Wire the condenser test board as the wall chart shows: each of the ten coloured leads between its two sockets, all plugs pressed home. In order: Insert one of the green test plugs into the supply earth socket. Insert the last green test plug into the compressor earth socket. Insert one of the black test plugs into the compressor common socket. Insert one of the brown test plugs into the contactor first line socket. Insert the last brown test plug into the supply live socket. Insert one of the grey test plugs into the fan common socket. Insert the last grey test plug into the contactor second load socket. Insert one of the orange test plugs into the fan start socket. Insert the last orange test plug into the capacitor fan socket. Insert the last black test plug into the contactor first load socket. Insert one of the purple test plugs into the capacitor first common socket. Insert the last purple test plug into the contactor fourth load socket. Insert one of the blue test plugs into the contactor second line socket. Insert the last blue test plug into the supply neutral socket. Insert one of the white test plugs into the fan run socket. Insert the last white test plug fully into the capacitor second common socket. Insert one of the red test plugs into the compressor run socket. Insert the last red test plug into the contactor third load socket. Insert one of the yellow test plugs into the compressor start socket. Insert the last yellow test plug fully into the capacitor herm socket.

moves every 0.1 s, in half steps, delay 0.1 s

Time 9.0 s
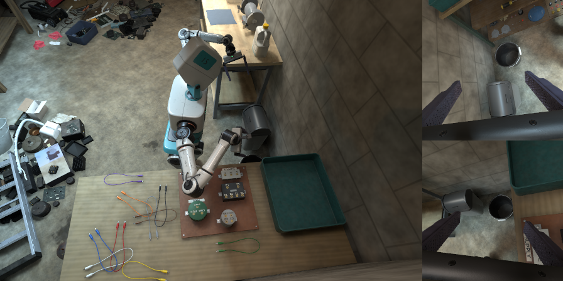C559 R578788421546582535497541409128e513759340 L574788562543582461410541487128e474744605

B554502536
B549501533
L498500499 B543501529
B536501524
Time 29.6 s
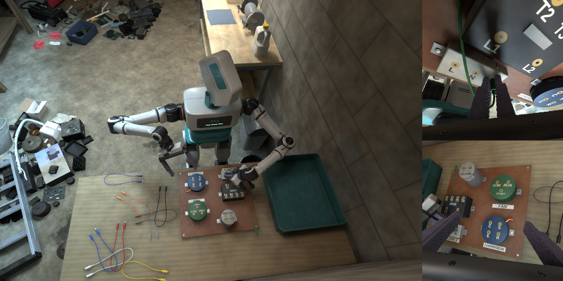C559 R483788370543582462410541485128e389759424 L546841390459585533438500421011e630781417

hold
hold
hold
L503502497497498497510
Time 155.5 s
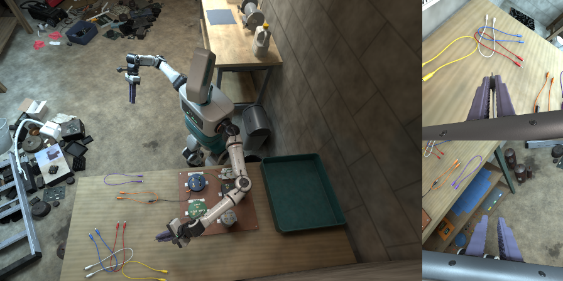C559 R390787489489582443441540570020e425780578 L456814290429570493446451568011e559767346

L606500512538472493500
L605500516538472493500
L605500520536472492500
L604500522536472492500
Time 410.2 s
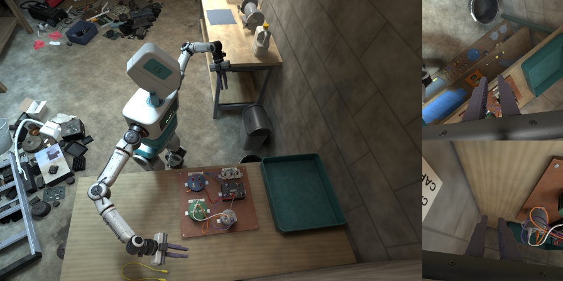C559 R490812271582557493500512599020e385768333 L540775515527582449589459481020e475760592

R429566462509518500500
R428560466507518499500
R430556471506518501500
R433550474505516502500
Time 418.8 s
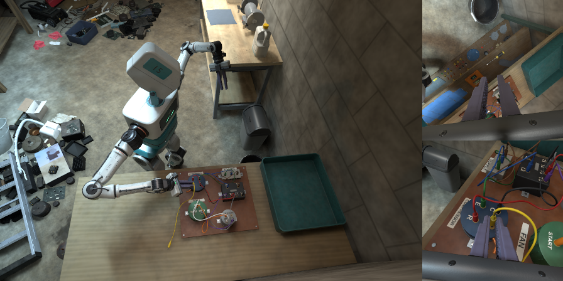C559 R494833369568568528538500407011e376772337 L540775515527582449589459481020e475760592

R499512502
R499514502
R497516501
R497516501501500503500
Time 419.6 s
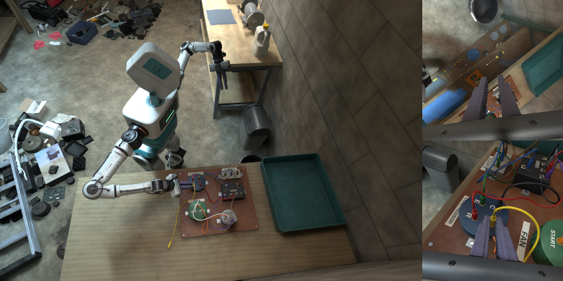C559 R494835369569567527538499407011e377770336 L539775515527582449589459481020e475760592

R494526499
R492530499
R492534499
R490538498
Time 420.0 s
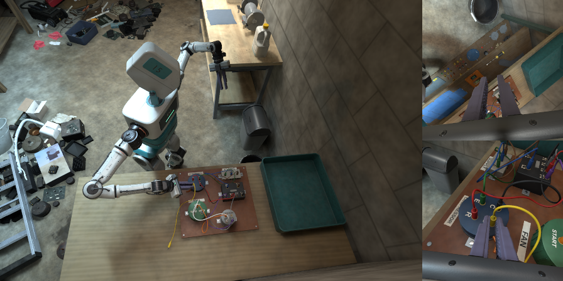C559 R494837369570566528538499407011e377770336 L539775515527582449589459481020e475760593

R488542497
R488546497
R501500498500500500500
hold
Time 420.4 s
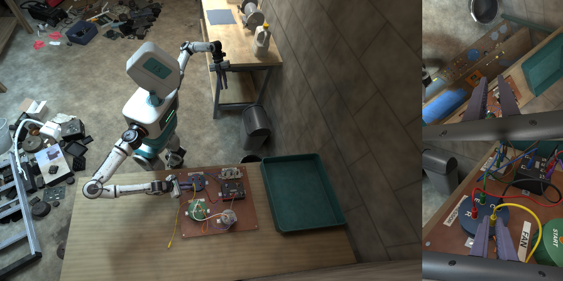C559 R494837369571564528538499407012e376771337 L539775515527582449589459481020e475760593

hold
hold
hold
R502498496500500500500
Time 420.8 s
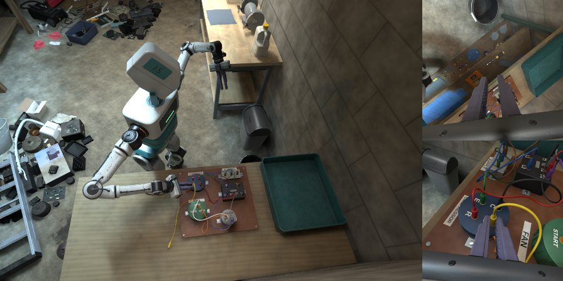C559 R494837369571565528538499407011e376771336 L540775515527582449589459481020e475760592

R502498496500500500510
R502498496500502500509
hold
hold
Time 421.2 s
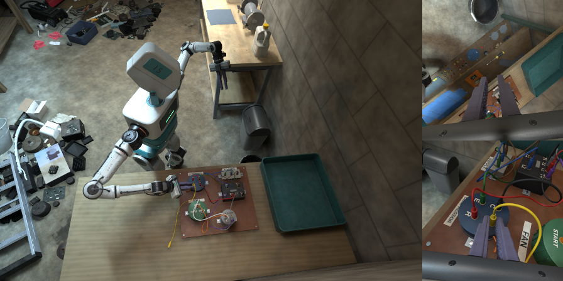C559 R495837369571565528538499407021e377770336 L540775515527582449589459481020e475760592

R492494499
R474478490
R455458482
R436444476
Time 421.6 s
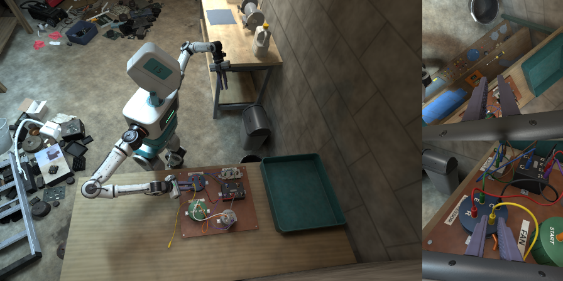C559 R491834367571565528537499407020e368772341 L540775515527582449589459481020e475760592

R430434471497498501500
R435432464490492507500e448526549
R449440457484488512500
R469454451477484518500
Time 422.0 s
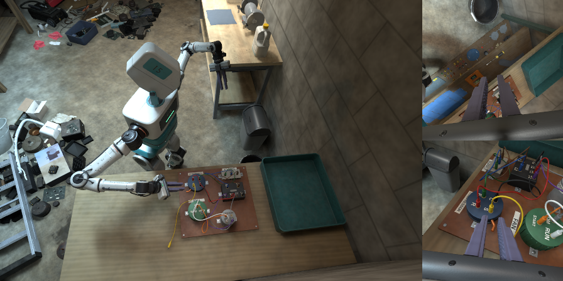C559 R477821361569567527539496408020e356776351 L540775515527582449589459481020e475760592

R483466449470480524500
R491474446467480525500
R492478444467480525500
R492484444467480525500
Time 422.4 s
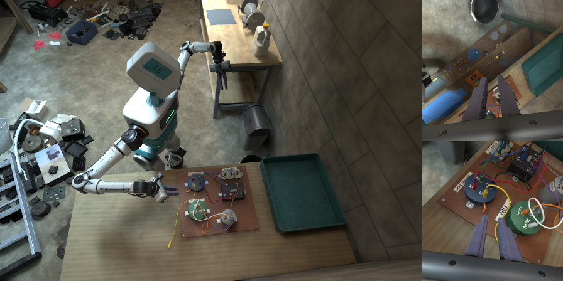C559 R472812350554582519553485416020e363773345 L540775515527582449589459481020e475760592

R493488442467482525500
R494492440467484525500
R494496440469484526500
R496498441469484526500
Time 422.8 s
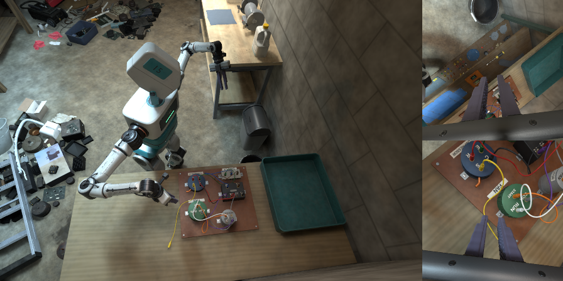C559 R471809337536593503568477430020e375768337 L540775515527582449589459481020e475760592

R496498441467484525500
R493500442467486525500
R493500442467488525500
R495502443469488526500
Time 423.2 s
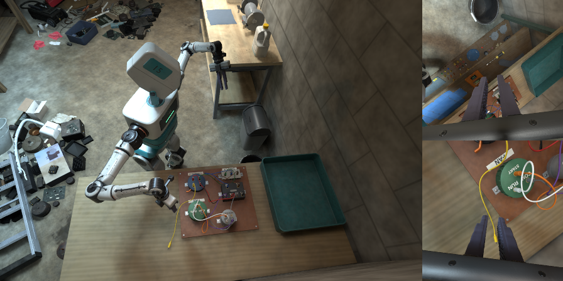C559 R469809324518597484580476445020e385765333 L540775515527582449589459481020e475760592

R495506443469488526500
R495508443467488525500
R494510445468490523500
R494514445470492524500e528494497
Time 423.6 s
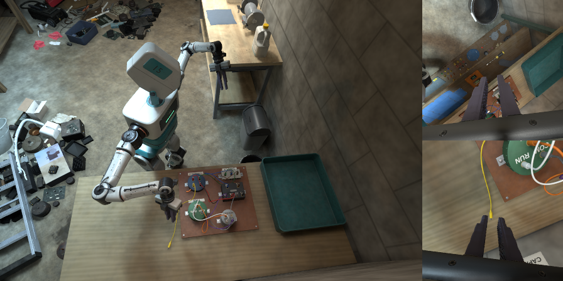C559 R468810311502592461589481458020e394764330 L540775515527582449589459481020e475760592

R495522447469492526500
R498526451468492523500
R496534455470494524500
R496540459470496524500
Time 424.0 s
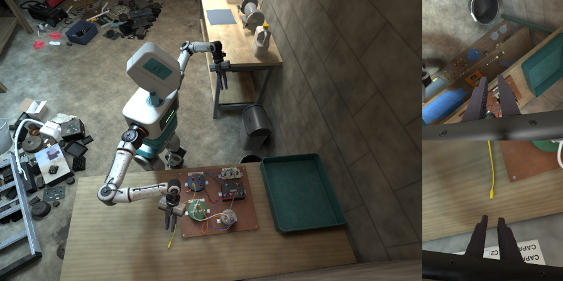C559 R467816298487578438594490469020e402764329 L540775515527582449589459481020e475760592

R498552466471496522500
R497572477475496517500
R498582486482498512500
R499576493
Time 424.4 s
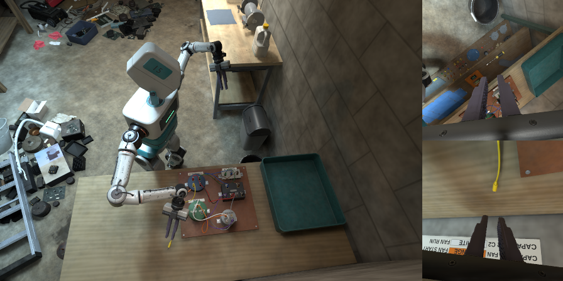C559 R466827291479562425596499472020e409768329 L540775515527582449589459481020e475760592

R500558500
R499528502
hold
R502500501
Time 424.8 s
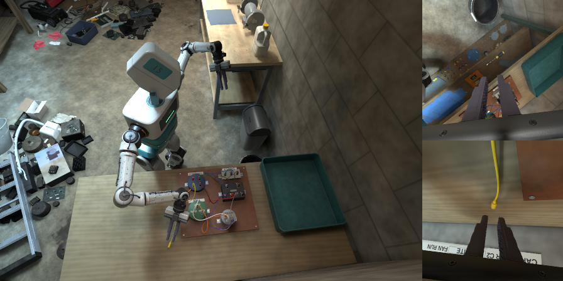C559 R466839290477559422596500472020e413772329 L540775515527582449589459481020e475760592

hold
R499504497500500500506
R496512489
R493524482
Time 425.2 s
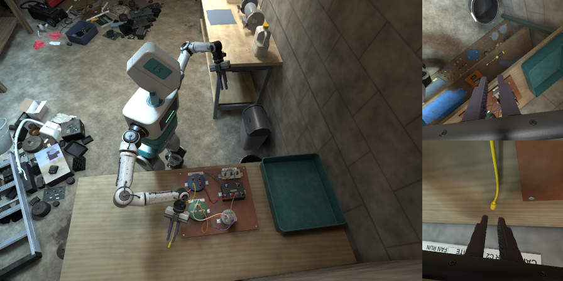C559 R466840290478559422596500472020e413772329 L540775515527582449589459481020e475760592

R494534480
R494538484
R496532489e506504501
R497522497e511498500
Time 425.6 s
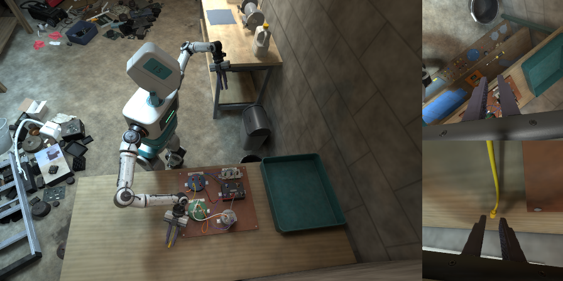C559 R465847286477559422596500472026e413774329 L540775515527582449589459481020e475760592

R500514500e506504501
R500510500e500502500
hold
hold
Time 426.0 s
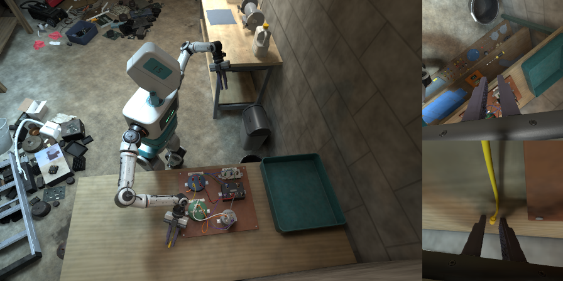C559 R465850286478559422596500472026e415774329 L540775515527582449589459481020e475760593

R500502500500500500474
hold
hold
hold
hold
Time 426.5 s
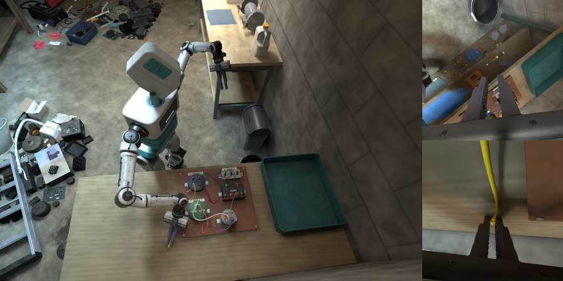C559 R464850286477559422596500472011e415774329 L540775515527582449589459481020e475760593

R501480498
R501452498502502496500
R498426504508508482500
R498412510512514468500
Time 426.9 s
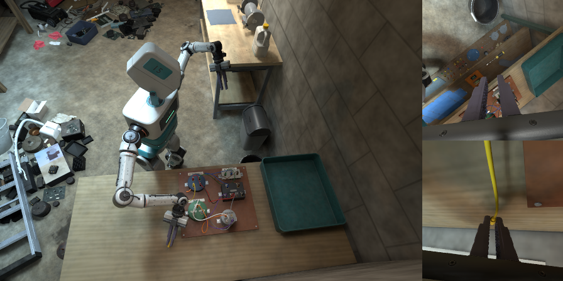C559 R465840286479562424595495469011e409771329 L540775515527582449589459481020e475760592

R499410513515516461500
R499416517518516460500
R504420526519516458500
R508424532519516458500
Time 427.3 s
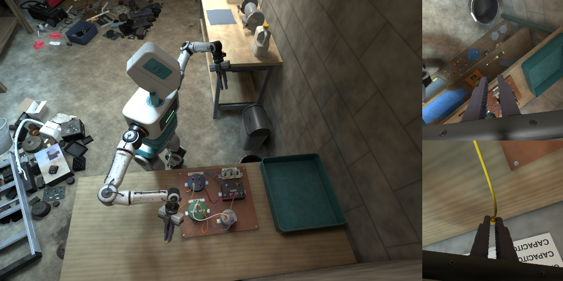C559 R465821290493576436585471456011e394766330 L540775515527582449589459481020e475760592

R513430539519516458500
R520434544519516458500
R524438548519516458500
R528440554519518458500
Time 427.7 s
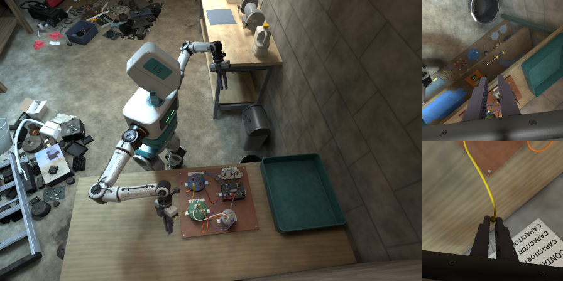C559 R469806300513584447566453441011e387765332 L540775515527582449589459481020e475760593

R533440559519520458500
R537440560518520455500
R541438564518524455500
R545436566518528455500
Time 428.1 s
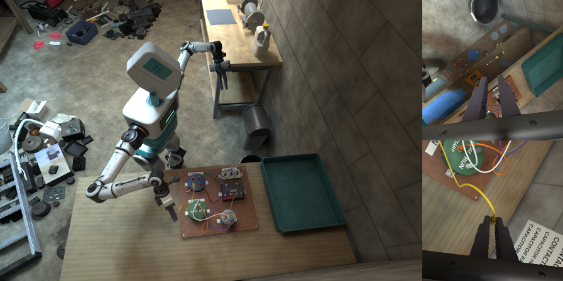C559 R477792314533583455536444425011e386764332 L540775515527582449589459481020e475760592

R556440566517532457500
R567446565518536460500e559474487
R581462554516540463500e580462488
R594482540515544467500e598460491
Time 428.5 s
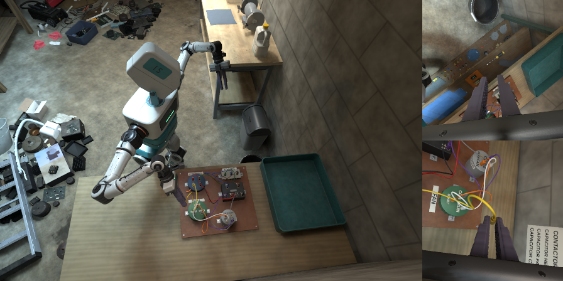C559 R489781327545577454502448415011e393761331 L540775515527582449589459481020e475760592

R600502525515546472500e611470497
R601518514514548473500
R600526507512550477500
R599528503513552480500
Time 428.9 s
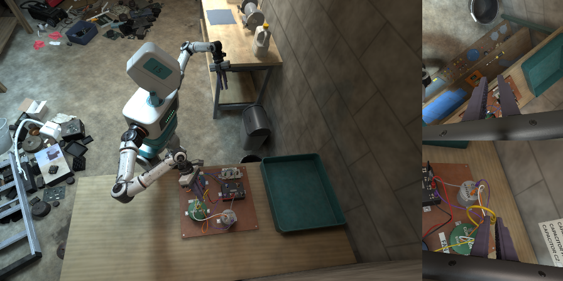C559 R511782332542573446461461417011e418754330 L540775515527582449589459481020e475760593

R598530502513554480500
R595532503513554482500
R597534504513554482500e614504559
R596538506514554482500e609508570
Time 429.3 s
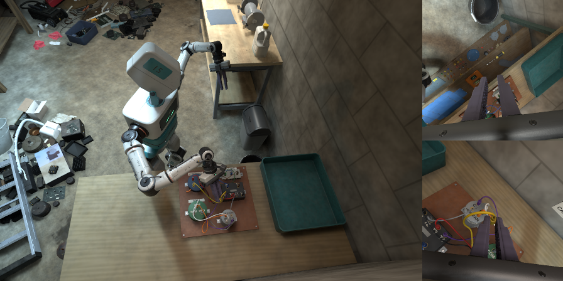C559 R533789333527575439425477438011e446754338 L540775515527582449589459481020e475760592

R588538509513552482500e598510579
R580540512512548483500
R571546512510542483500 L500500500
R560560512509536484500
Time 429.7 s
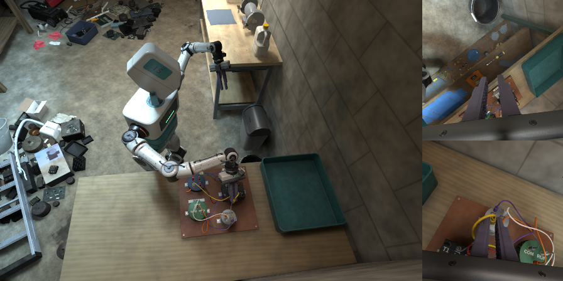C559 R554799336511579440404494474011e473757362 L540775515527582449589459481020e476760592

R547570508506528487500
R525570502503514493500
R507560499
R498534495
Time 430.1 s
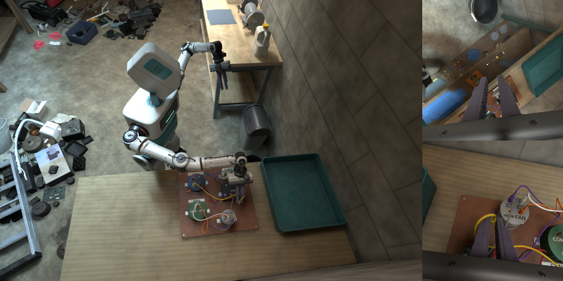C559 R560813337508580441401500487011e480764372 L540775515527582449589459481020e475760592

R499510497500500500500
hold
hold
hold
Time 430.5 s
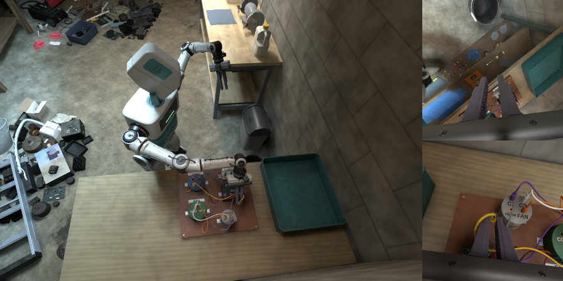C559 R560815337508580441401500487011e480765372 L540775515527582449589459481020e475760592

R493508497
R488516497
R484524497
R480526496
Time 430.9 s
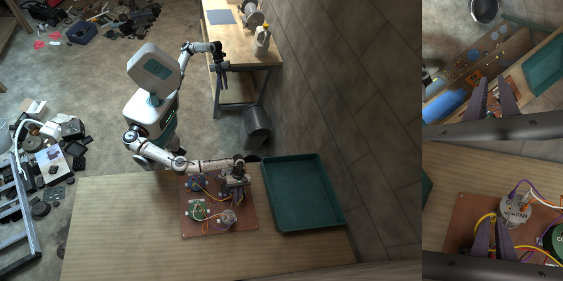C559 R558818337508580441401500487011e478767368 L540775515527582449589459481020e475760592

R476522496
R473516497
R469510495e476500465
R465504495
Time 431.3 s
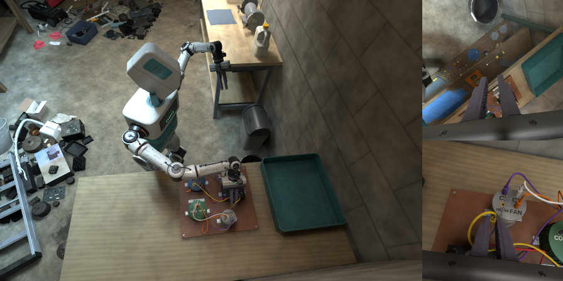C559 R553821336508580440401500487011e474769362 L540775515527582449589459481020e475760592

R465500495
R465500495
R467500496
R469498497
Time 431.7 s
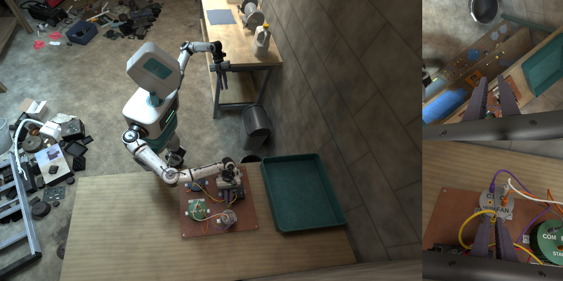C559 R544822335508580441401500486011e467769353 L540775515527582449589459481020e475759593

R477486498
R490474498
R498472499
R504480500
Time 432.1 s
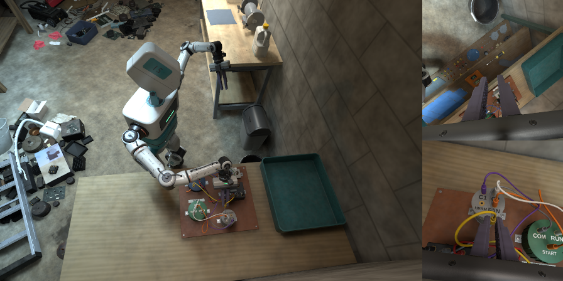C559 R541817334508580441401500487011e465767351 L540775515527582449589459481020e475759593

R511488496
R513494490
R519498487
R523500482
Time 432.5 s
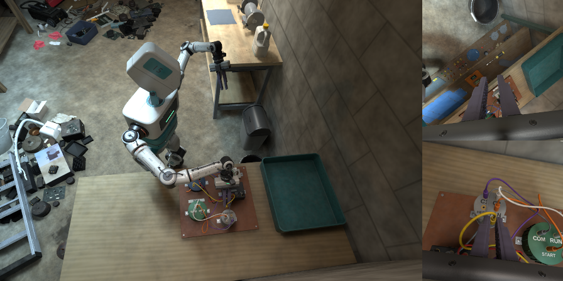C559 R543815333507580441401499487011e466766352 L540775515527582449589459481020e475759593

R524500480
R522500479
R517502477
R513506475
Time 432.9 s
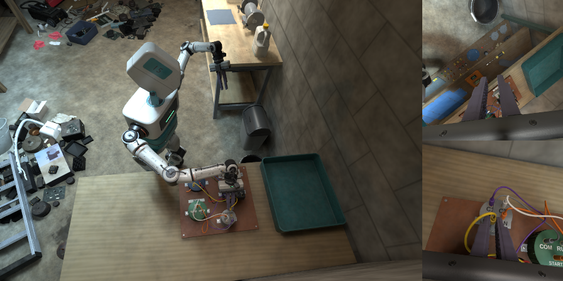C559 R549816328507580441401499487011e470766356 L540775515527582449589459481020e475759593

R506506476
R504506480
hold
hold
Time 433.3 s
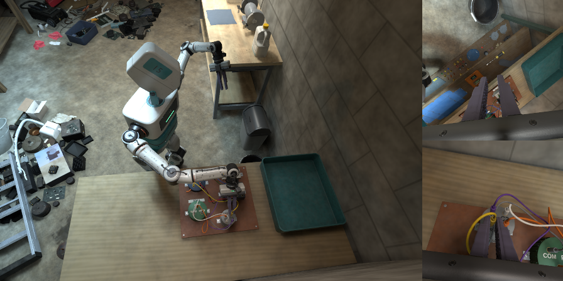C559 R550817324507580441401500487011e470767357 L540775515527582449589459481020e475759593

R500500500
hold
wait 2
R500502500
R502504501501502498500
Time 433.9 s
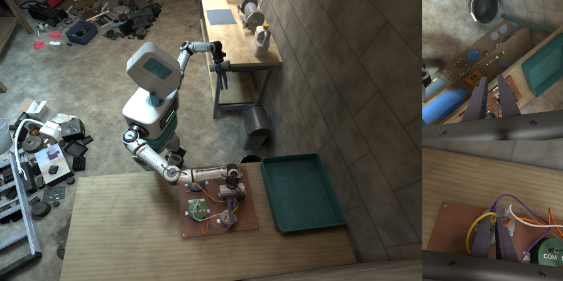C559 R550817324508580441401500487011e470767357 L540775515527582449589459481020e475759593

R502508501
R502510501
R500510500e501498498
R500510500
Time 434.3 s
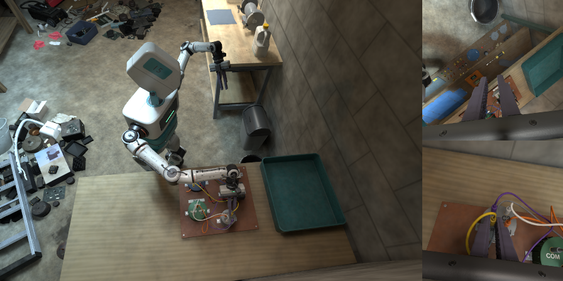C559 R550819324508580441401500488011e470768357 L540775515527582449589459481020e475759593

R500508500
R500510500
R499514502
R499516502
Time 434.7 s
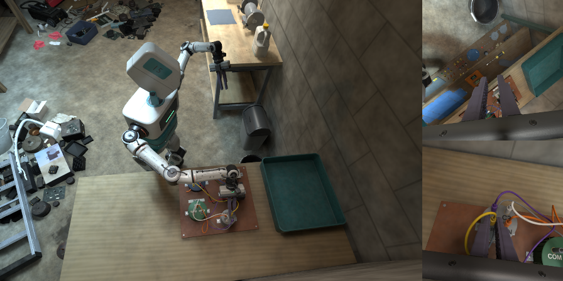C559 R550821324508580440401501488011e470768357 L540775515527582449589459481020e475760592

R499520502
R500518504
R500524504
R500528504
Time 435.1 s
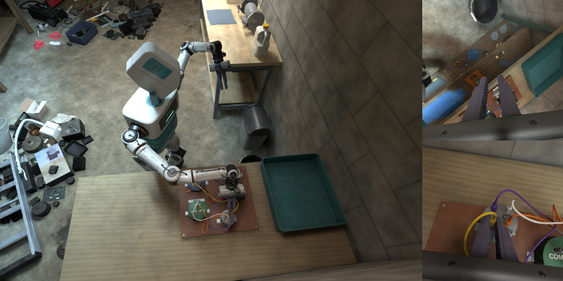C559 R550821324508579439401501488011e470768357 L539775515527582449589459481020e475760593

R499534506
R499538506
R499542506
R499546506
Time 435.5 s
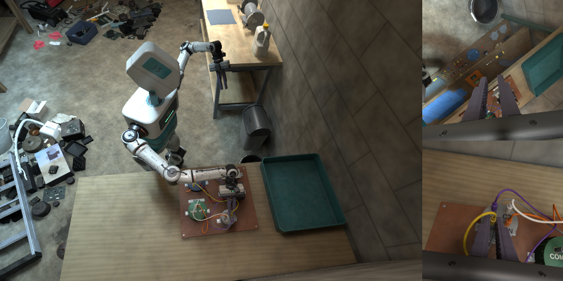C559 R550822324509578438401502488012e470769357 L539775515527582449589459481020e475760593

R499550508
R503506497500500500500
R505498494500500500500
hold
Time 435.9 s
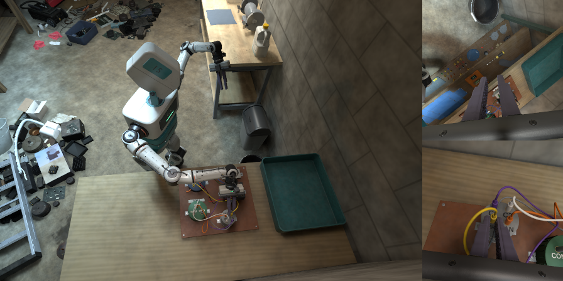C559 R550823324508578438401501488011e470770357 L540775515527582449589459481020e475760593

hold
hold
hold
R503496499498500499510
R503496499498500499506
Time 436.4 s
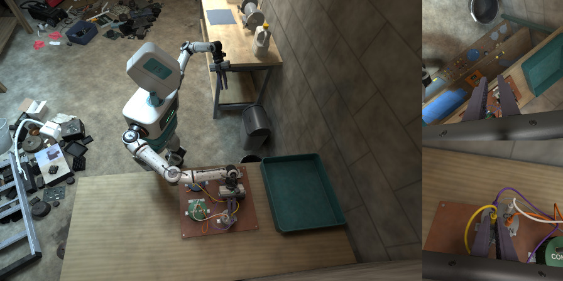C559 R550823324508578438401501488011e470770357 L540775515527582449589459481020e475760593

hold
hold
hold
hold
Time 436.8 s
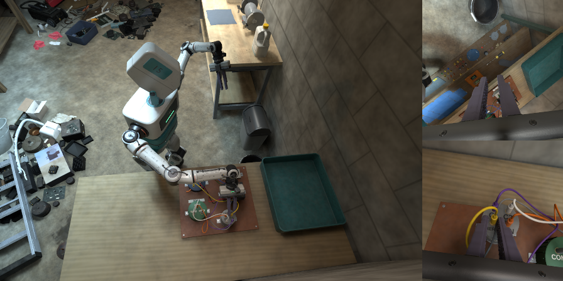C559 R551822324508578438401501488017e470770357 L540775515527582449589459481020e475760593

R500502500
R500498500506498501500
R499490502516498503500
R499488502516498503500
R499496502508498501500
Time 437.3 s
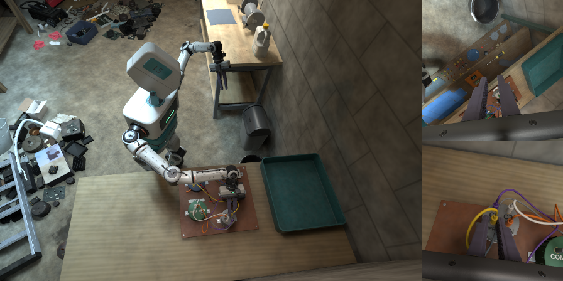C559 R551821324508581442401501488017e470769357 L540775515527582449589459481020e475760593

hold
hold
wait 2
R499500497
hold
